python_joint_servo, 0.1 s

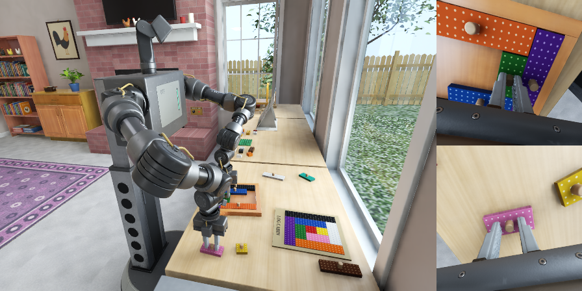R joints 78 45 -120 114 -57 -23 69, 382 -313 749, 0 0 -100, 100 -8 0, 28. L joints 77 -6 -115 97 -68 -16 111, 370 -12 761, 0 0 -100, -99 -14 0, 12. Torso joints 746. Base. Camera 580 -910 1382, -24 90 -37, 97 24 -4
right.servo_j([1.354, 0.790, -2.088, 1.997, -1.001, -0.404, 1.211])
right.gripper.move(0.028)
left.servo_j([1.346, -0.100, -2.009, 1.701, -1.185, -0.279, 1.933])
left.gripper.move(0.012)
torso.move(0.746)
base.move(0.000, 0.000, 0.000)

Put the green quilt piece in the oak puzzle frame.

right.servo_j([1.354, 0.790, -2.088, 1.996, -1.001, -0.403, 1.210])
right.gripper.move(0.000)
left.gripper.move(0.026)
